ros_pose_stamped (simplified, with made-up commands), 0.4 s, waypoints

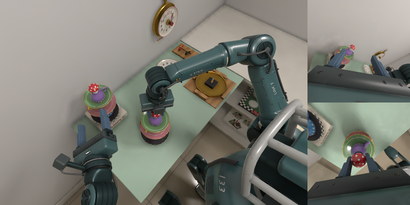R 428 -4 1005, 0 1 -100, -57 -82 -1, 40. L 500 196 1143, 86 -49 -16, -35 -79 50, 78. Base. Camera 229 232 1608, 34 -38 -86, -73 -68 1
right_pose: {position: {x: 0.4276, y: -0.0037, z: 1.0052}, orientation: {x: -0.955, y: 0.297, z: 0.003, w: 0.004}}
right_gripper: {position: 0.0395}
left_pose: {position: {x: 0.5002, y: 0.1957, z: 1.1428}, orientation: {x: 0.762, y: 0.006, z: 0.561, w: 0.323}}
left_gripper: {position: 0.0777}
base: {forward: 0.0000, left: 0.0000, turn_left: 0.000}

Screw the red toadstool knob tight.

right_pose: {position: {x: 0.4291, y: -0.0023, z: 1.0052}, orientation: {x: -0.721, y: 0.693, z: 0.003, w: -0.001}}
right_gripper: {position: 0.0364}
left_pose: {position: {x: 0.5001, y: 0.1949, z: 1.1425}, orientation: {x: 0.767, y: 0.007, z: 0.556, w: 0.320}}
base: {forward: 0.0001, left: -0.0002, turn_left: 0.000}
